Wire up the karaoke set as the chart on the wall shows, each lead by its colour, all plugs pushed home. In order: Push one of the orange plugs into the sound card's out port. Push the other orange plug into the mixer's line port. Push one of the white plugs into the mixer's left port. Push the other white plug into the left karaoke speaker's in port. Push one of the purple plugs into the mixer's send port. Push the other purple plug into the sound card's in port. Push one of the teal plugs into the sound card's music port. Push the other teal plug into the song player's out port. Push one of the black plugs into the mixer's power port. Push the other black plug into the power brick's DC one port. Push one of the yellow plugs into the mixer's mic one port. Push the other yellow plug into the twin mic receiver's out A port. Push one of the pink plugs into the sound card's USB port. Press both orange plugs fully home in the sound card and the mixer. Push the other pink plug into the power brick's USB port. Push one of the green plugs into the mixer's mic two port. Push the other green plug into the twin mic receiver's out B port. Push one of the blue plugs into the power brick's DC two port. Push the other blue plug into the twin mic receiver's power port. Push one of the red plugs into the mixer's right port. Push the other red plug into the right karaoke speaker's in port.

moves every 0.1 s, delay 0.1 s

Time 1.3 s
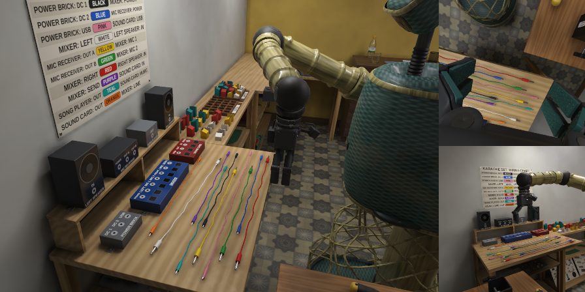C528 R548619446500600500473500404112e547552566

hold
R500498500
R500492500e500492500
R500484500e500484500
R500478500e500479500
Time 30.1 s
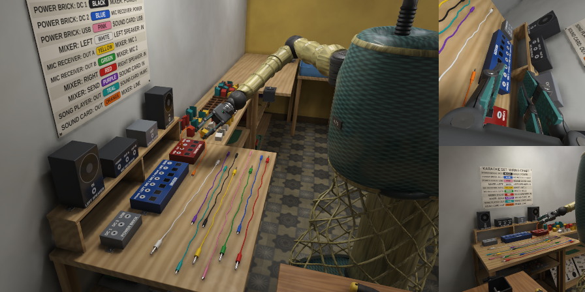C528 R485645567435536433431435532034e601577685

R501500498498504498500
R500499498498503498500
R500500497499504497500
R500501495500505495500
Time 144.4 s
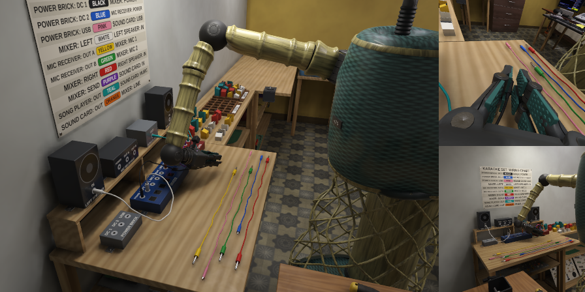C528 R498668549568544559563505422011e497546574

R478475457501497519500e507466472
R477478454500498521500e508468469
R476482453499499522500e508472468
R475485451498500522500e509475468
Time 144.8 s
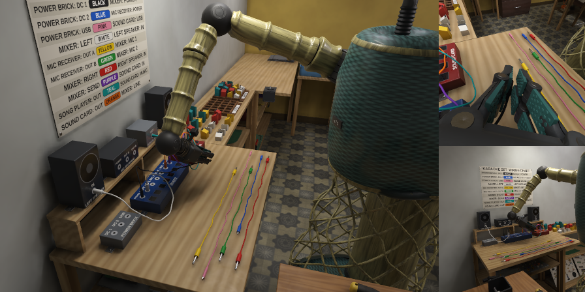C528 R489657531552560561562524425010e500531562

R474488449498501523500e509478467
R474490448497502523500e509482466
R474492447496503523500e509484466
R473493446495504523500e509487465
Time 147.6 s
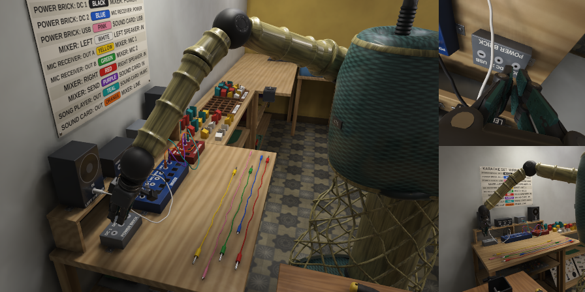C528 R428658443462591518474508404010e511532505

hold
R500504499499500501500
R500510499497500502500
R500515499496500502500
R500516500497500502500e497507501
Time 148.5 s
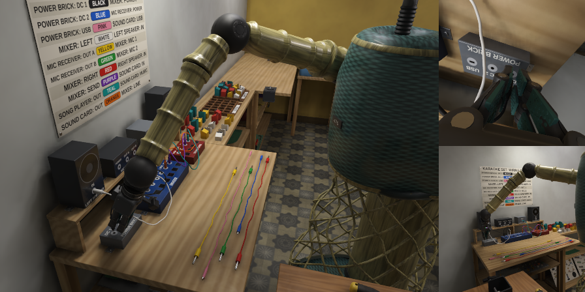C528 R427666443459590514474503404010e510536505

R500506500
R500505500
R500506500
R500508500
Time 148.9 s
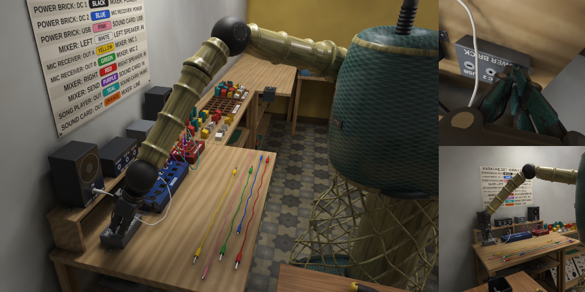C528 R428669443459590514474503404010e510538504

R500509500
R500510500499500499500
R500511500
R500512500
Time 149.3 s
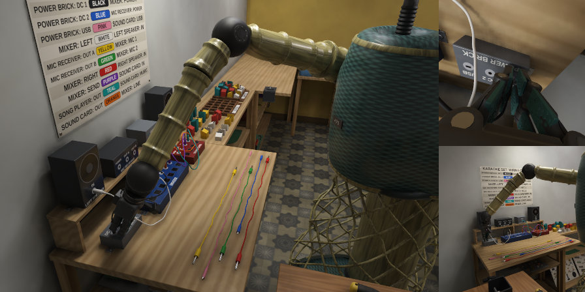C528 R428669443458590514474503404010e510538503

R500509500
hold
hold
R500504500
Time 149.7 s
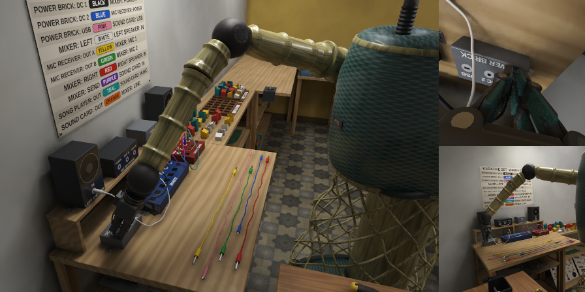C528 R427670443457589514474502404009e510539502

R500499500
hold
hold
R501499500
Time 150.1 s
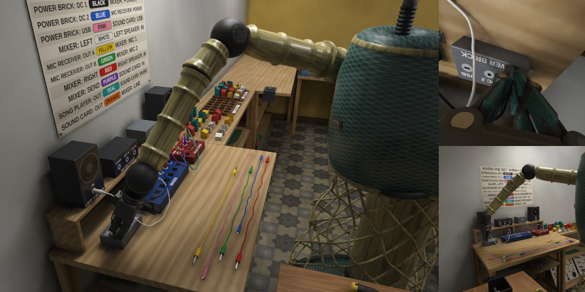C528 R427670443459590513474502404010e510538503

hold
R501499500500500500511
hold
hold
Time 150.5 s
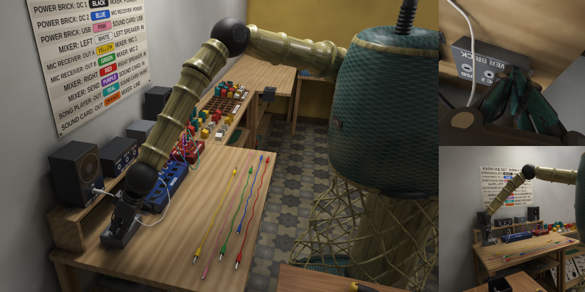C528 R427670443459590513474502403014e510538503

hold
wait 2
R505487498500500500513
R512474496e506477505
R520462493496501499500
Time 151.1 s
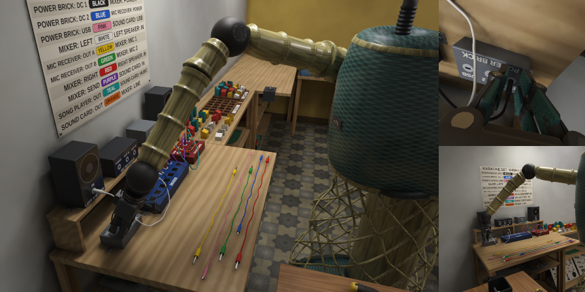C528 R428669443459590513474502404025e510536503

R525459493490503496500
R525464493480507494500
R524474494472510491500e492474557
R523482495468512489500e486487567
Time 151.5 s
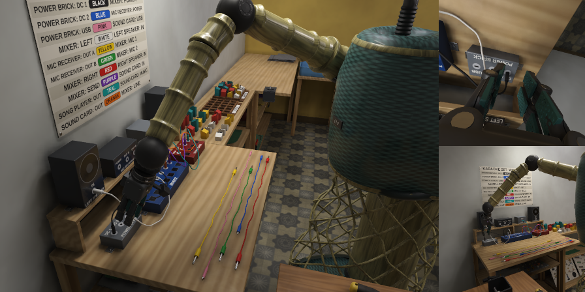C528 R438652440463593501469489406034e513520512

R522487495468513487500e484498568
R524492495468514486500e484507566
R524495496469515486500e485515563
R524499497470516485500
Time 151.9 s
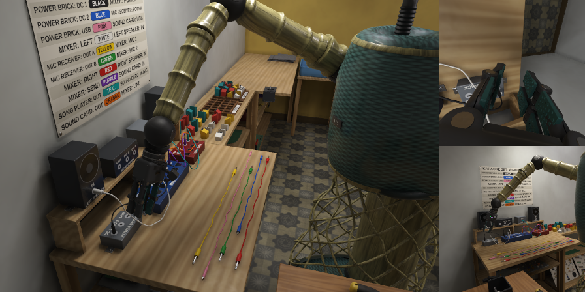C528 R448646438476590464448457426034e508517538

R524501498471516484500
R526503498471517482500
R528505499472518482500
R529506499474518482500
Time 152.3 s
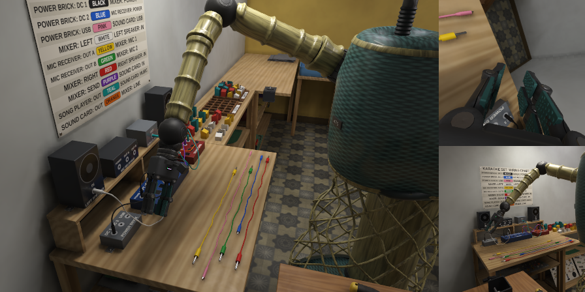C528 R458646437483574434422449463034e502526560

R531508499475518481500
R534511499477517480500e491547537
R535514500478517480500e492550529
R537519500480517480500
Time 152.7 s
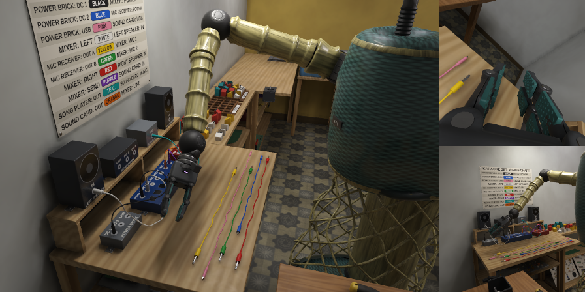C528 R472649437480552417406467502034e498541574

R536526500484516480500
R530533500489512485500
R522538500494507492500e496546502
R512535500497503497500e497535497
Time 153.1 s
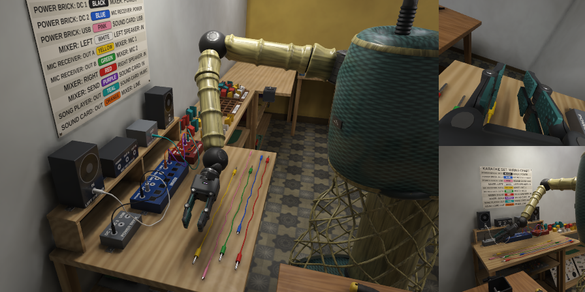C528 R485657437474540412404494526034e496561581

R506527500e499526498
R502515500
hold
R500498500500500500500
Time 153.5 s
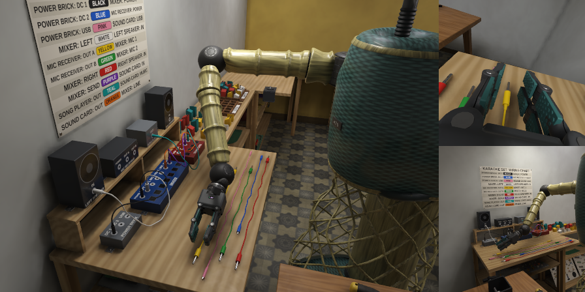C528 R489671437472538412405500530034e495573580

hold
hold
hold
R498505500500499500487
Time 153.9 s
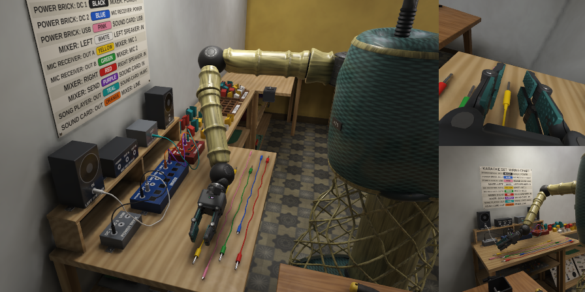C528 R489671437472538412405500530034e495573580

R497510500500498500500
R498514501500498500500
R498514501500498500500
R500513500
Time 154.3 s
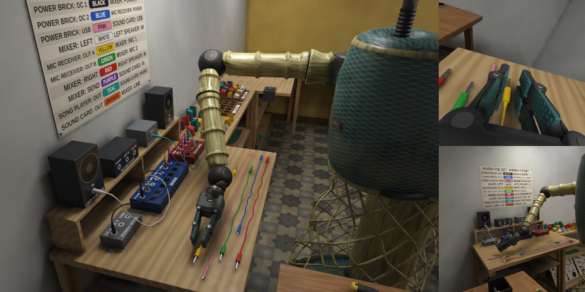C528 R488675437474538411404500528021e495577581

R500511500500499500500
R500509500
R500507500
hold
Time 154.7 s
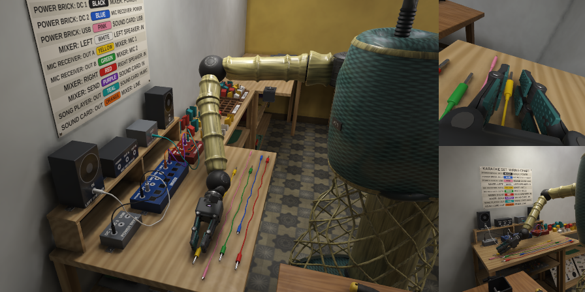C528 R488680437475538411404500527021e496583582

hold
hold
R500501499500500500490
R500501499500500500490
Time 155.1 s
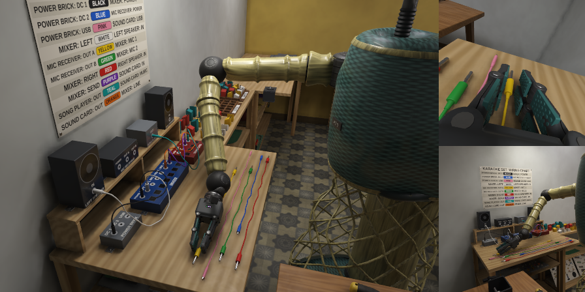C528 R488680437475537411404500527021e496584583

R500501500500500500482
hold
hold
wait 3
R500489501501500500500
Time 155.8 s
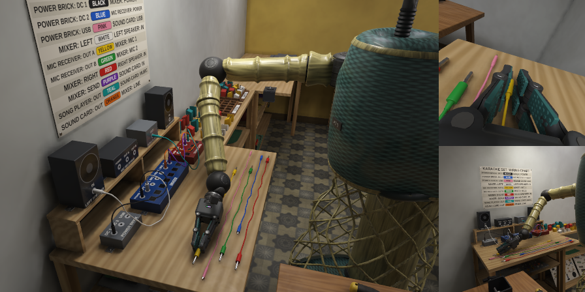C528 R488680437475537411404500527012e496584583

R498476504502499501500e499470502
R495463511504495506500
R493459518506490511500
R490461527510486515500e509443520
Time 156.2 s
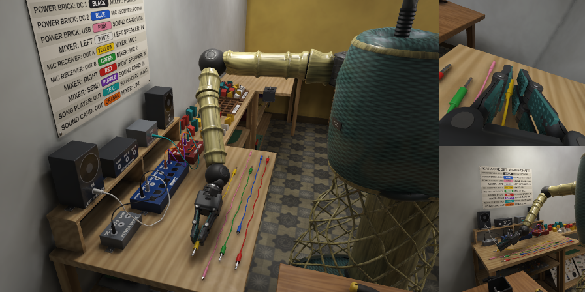C528 R487672440476539411403495524012e496574584

R487467534514485517500e512439518
R484473537517485518500e514439513
R483478540519485517500
R483483542521485517500
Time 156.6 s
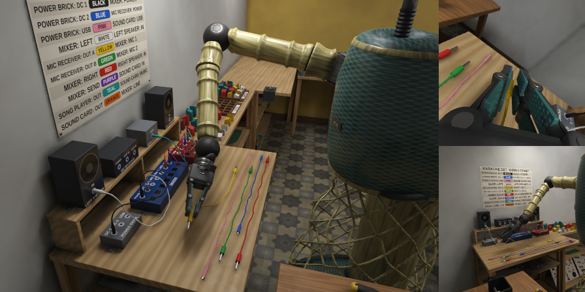C528 R482657453483550415405469501012e500549592

R482486543522485517500
R482489543524485517500
R482491543526486516500
R481493542527486515500
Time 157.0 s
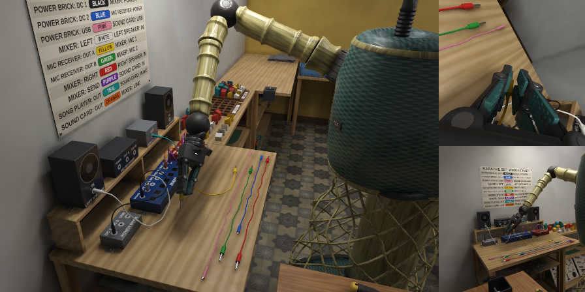C528 R474651471485570430419451469012e508527594

R481494541528486514500e519447460
R480496540530485513500e518453454
R480497538530485513500e516459447
R479497536531485512500e515465441
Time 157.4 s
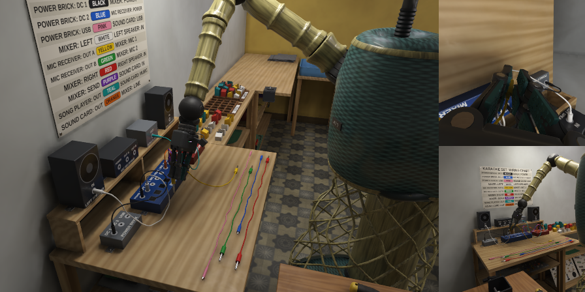C528 R467648487481586453437453439012e516505580

R478497534531486511500e514471436
R477499530531486510500
R475502526529486509500
R473508520522490506500
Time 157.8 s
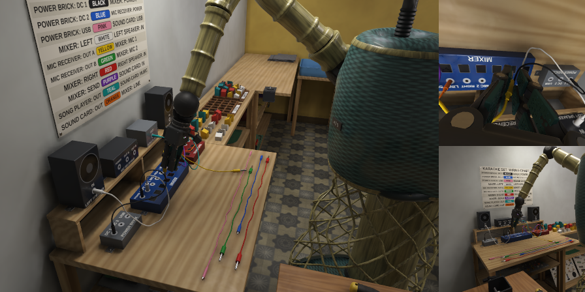C528 R457648503470595492463480409012e521494557

R475515514515494504500e491515468
R480520510508497502500e489518480
R487519505e490516487
R494511501e495508492
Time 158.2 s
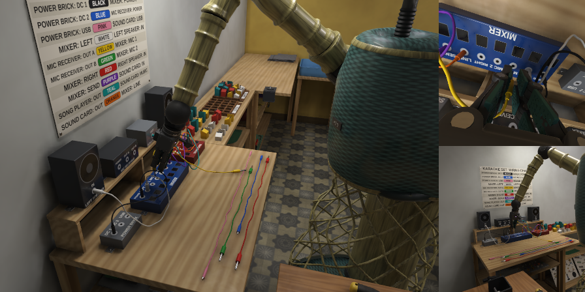C528 R447653510464593510473501404012e519498543

Re499502496
R501500500
hold
hold
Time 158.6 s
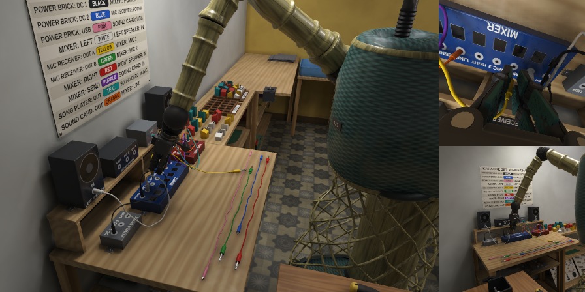C528 R445656510464593511474501404012e518501540

hold
hold
R499502499
R498505499
R497507499
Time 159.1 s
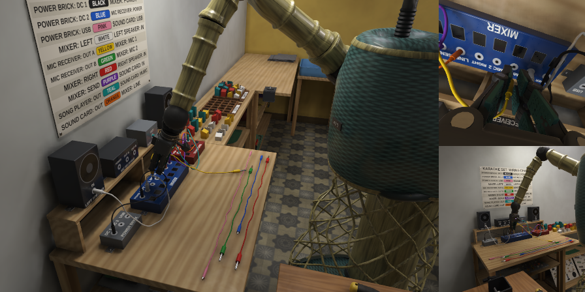C528 R445656510464593511474501404012e518501540

R497507499
R499506499
R500505499
R500504500
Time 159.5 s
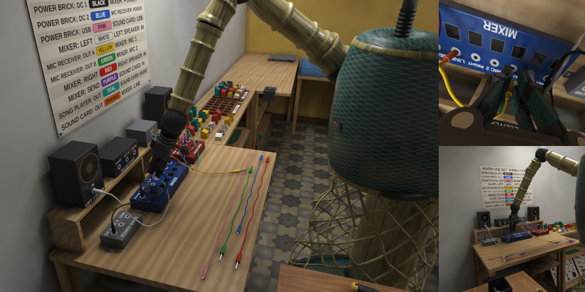C528 R444659509464593511474501404012e516503539

R500504500
R501504500
R501503500e498503499
R500503500e498502499
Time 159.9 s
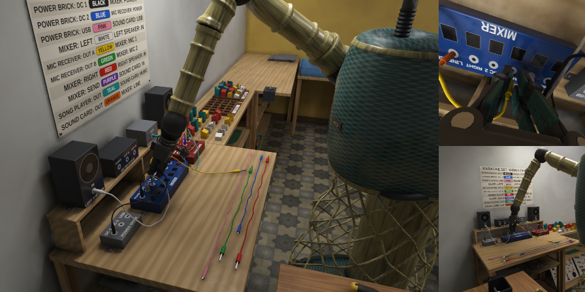C528 R444661509464593511474501404012e516504537

R500503500e499502498
Re499502498
hold
hold
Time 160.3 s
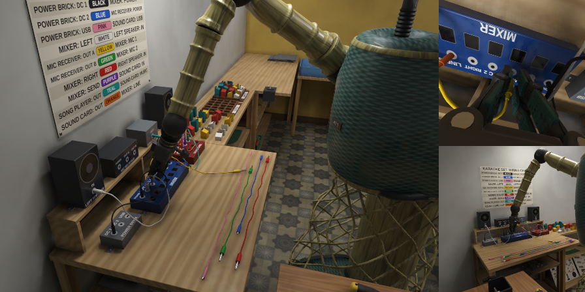C528 R444663509464593511474501404012e515505537

hold
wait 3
R501500499
hold
hold
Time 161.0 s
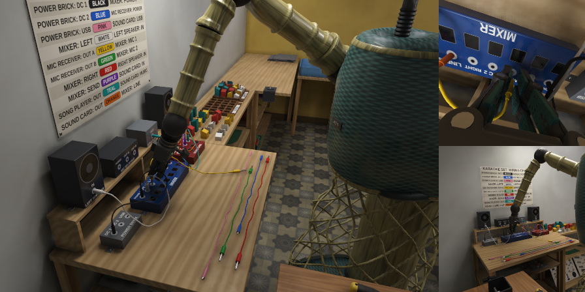C528 R444663509464593511474501404012e515505536

hold
R500504500500499500500
R500508500
R500510500
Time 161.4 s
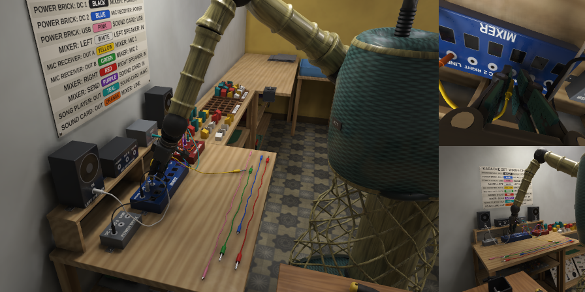C528 R444663509464593511474501403012e515506536

R500510499e497507496
R500510499e496508498
R500508500e497506500
R500509500e496507501
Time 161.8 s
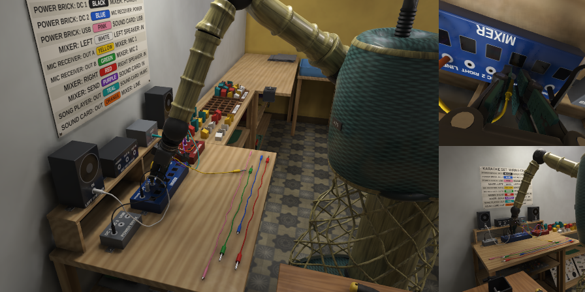C528 R444666509463592511474501403012e515507532

R500511500e495508502
R500512500e494509502
R500511500e494508503
R500509499
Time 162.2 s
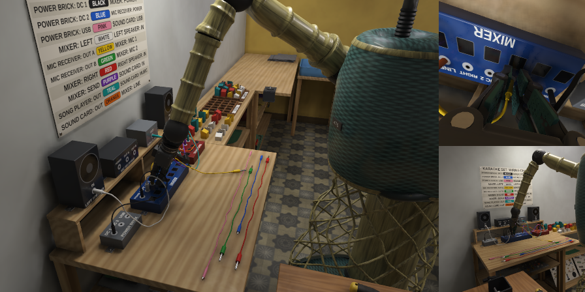C528 R444668509463592511474501403012e514509531

R500509499
R500509499
hold
hold
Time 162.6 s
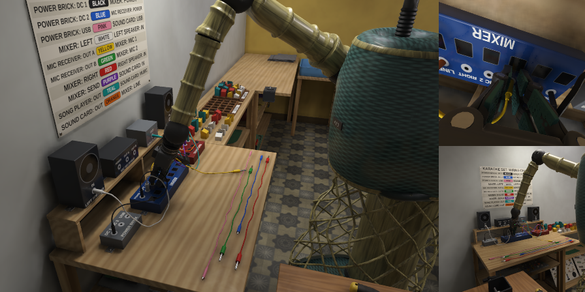C528 R444669509462592511474501403012e514510529

R500503500
R500498500
hold
R500498499
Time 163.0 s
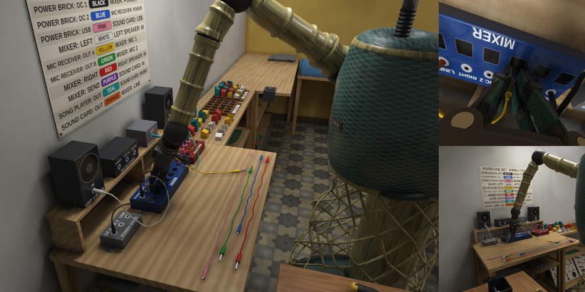C528 R444669509463592511474501403012e514509531

R500498499
hold
R500500500
hold
